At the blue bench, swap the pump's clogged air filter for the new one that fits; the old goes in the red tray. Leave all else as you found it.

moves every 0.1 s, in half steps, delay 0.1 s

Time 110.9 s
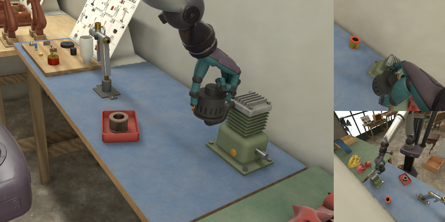C528 R532583426499600498583501555076t515501624i524592626m506592626r490541566l479539560e446482375

R500496498504398501500
R500494500504384501500
R500494500504372501500
R501496498504364501500
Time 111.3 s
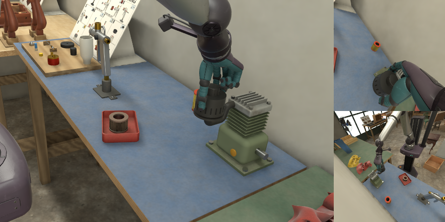C528 R532583426500600498544502590076t515501624i524592626m506592626r490541566l479539560e457485365

R501496496504362501500
R501498496502360501500
R499498496500360502500
R499500496500360502500
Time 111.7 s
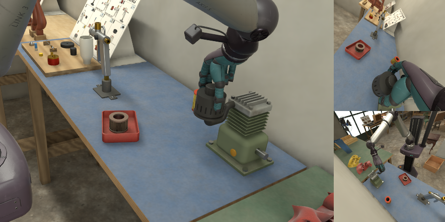C528 R532583426501600500472501596076t515501624i524592626m506592626r490541566l479539560e474496359

R499500496499370502500
R499500496499394502500
R497500497499424502500t500509500i500492500m500491500
R497500497499452502500t500512500i500489500m500488500
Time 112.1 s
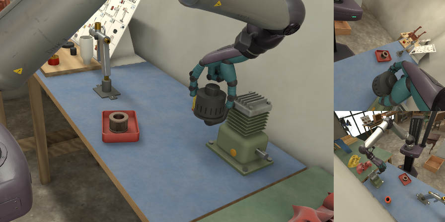C528 R532583426501600501416501554076t515501624i524592626m506592626r490541566l479539560e487508365

R498500499499474502500t500511500i500490500m500489500
Rt500502500i500501500m500499499r500500499
R500500498498494500500t500515499i499496500m500495498r500500497l500500498
Rt501526497i499490499m500489497
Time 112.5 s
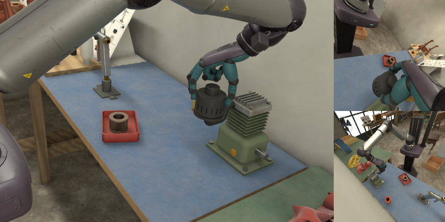C528 R532583426500600500406500535063t515508625i524585626m506585626r490541566l479539560e490512369

Rt501528496i499487499m500486497r500500497l501500497
R498498499500500500500t502530495i499483499m500482497r500500497l501501497
Rt502531495
Rt502531494i499484498r500500497l500500498
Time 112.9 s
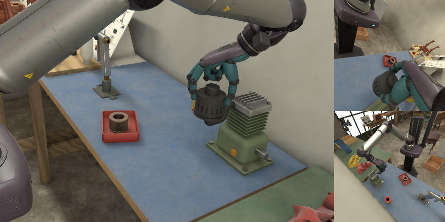C528 R532583426500600500406500534060t515510624i523585626m506586625r490541563l479539557e491512369

Rr500500497l500500498
R500498498500514500500
R498498499500530500500r499501497l500501498
R498498499500564500500
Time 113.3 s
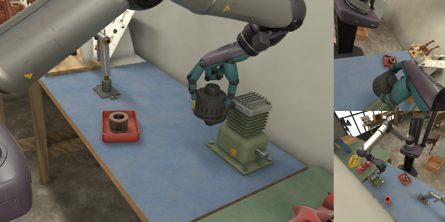C528 R532583426500600500406500535060t515510624i524585625m506585625r491540559l479540554e490512369

R498498499500596500500
R500498498500622500500t503530495m500484497r500501498l500501498
R500498498502634500500
R500498498502638500500t503529495i498486499r500501499
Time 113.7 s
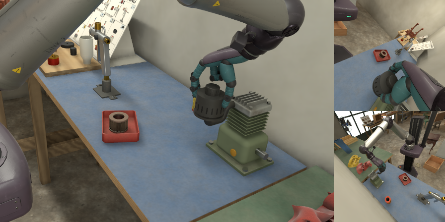C528 R532583426500600499430500571060t515510624i524585625m506585625r490541557l478541552e484505363

R499498496502640500500t502528495r500501499
R499498496500640500500m499485497
R499498496500640500500
R499498496500634498500i499486499
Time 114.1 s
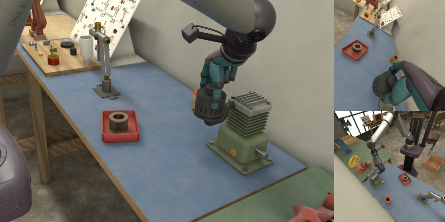C528 R532583426499600500498500600060t516510624i524585625m506585625r490542556l478541551e468492359

R499498496500626498500
R499498496500614498500
R499498496501598498500t501527496
R499498496501586498500
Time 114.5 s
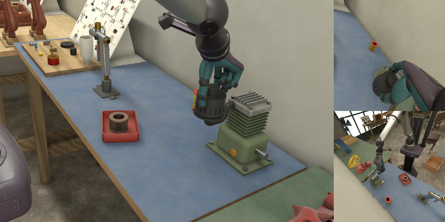C528 R532583426499600499563501578060t516510624i524585625m506585625r490543556l478541551e452483368

R499498496500578498500
R499498496500576498500e451498576
R499498496500576500500t499526496m500486498
R501498496500576500500
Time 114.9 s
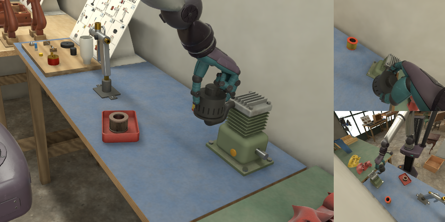C528 R532583426499600500591501542060t517510624i524585625m506585625r490543556l478541551e443482380

R501498496500580500500t499527496m500485498
R501498496498598499500e467524599
R501498496498616499500
R501498496498632499500t500528495
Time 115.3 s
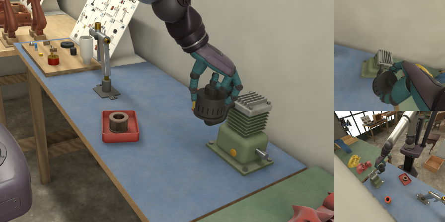C528 R532583426499600501600501500060t516510624i524585625m506585625r490543556l478541551e437483392

R501498496498638499500
R501498496498640499500
R501498496498640500500
R499498496500640500500
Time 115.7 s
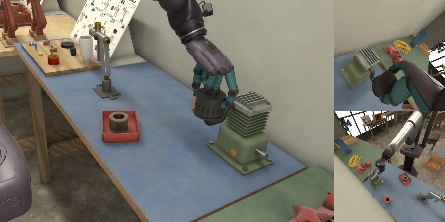C528 R532583426500600500575500434060t516509624i524584625m506584625r490543556l478541551e436492411

R499498496500636500500
R499498496500614502500
R499498496500586502500t500522497i499491499m500490498
R499500496500556502500t500507500i500497500m500497500
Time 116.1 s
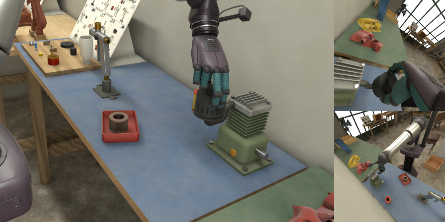C528 R532583426501600500512499401060t515508624i524583625m506584626r490543556l478541551e446505424

R499498496500532502500t501499500i500501500m500501500
R499498496502516501500t501497500i500503500m500503500
R500500498502508501500t501496500i500505500m500505500
Rt500493500i500509500m500508500r500500503l500500503
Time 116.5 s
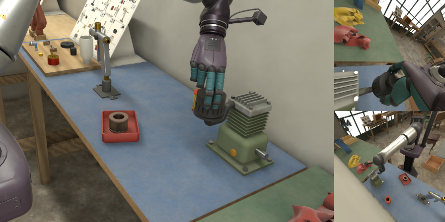C528 R532583426501600499487499401065t515505624i524585625m506585626r490543556l478541551e451510426

Rt500495500i500506500m500506500r500499503l500499503
R500500498t500498500r500498507l501498506
Rt500501500r500499504l500499503
R499498496500496500500t500502500
